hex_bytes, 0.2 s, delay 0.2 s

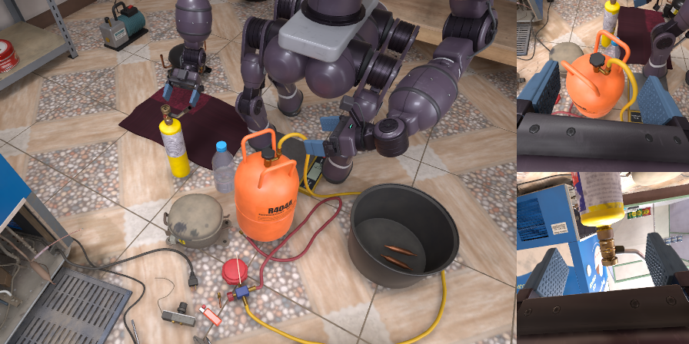R -271 809 990, -27 47 -84, 95 -1 -31, 94. L 159 611 614, -82 39 41, 48 9 87, 94. Camera 1109, 1 78 63, 100 -2 0

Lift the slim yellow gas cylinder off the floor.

8A77F78718008008000007F8809805800800800000
